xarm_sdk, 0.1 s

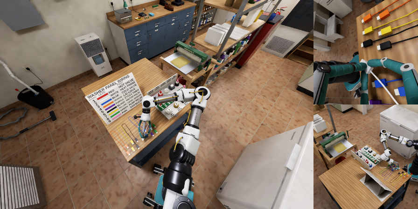R 364 -290 52, -10 69 -72, 20 -69 -70, 6, tips 0 -4 197, 11 4 199, -12 4 199. Base. Head -71 56. Camera 181 -78 901, 18 -53 -83, -95 -32 0
arm.set_servo_cartesian([363.8, -290.3, 52.0, -135.8, -4.0, 12.0])
arm.set_gripper_position(31)
arm.move_thumb(0.0, -4.2, 197.2)
arm.move_index(11.4, 4.1, 199.0)
arm.move_middle(-11.9, 3.6, 199.2)
base.move(0.0, 0.0, 0.0)
head.move(-71.4, 55.9)

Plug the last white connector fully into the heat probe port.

arm.set_servo_cartesian([358.6, -328.2, 124.2, -140.7, -19.0, 24.6])
arm.set_gripper_position(26)
arm.move_thumb(0.0, 3.8, 195.2)
arm.move_index(-10.4, -4.4, 190.0)
arm.move_middle(11.1, -4.4, 190.2)
base.move(0.0, 0.2, 0.0)
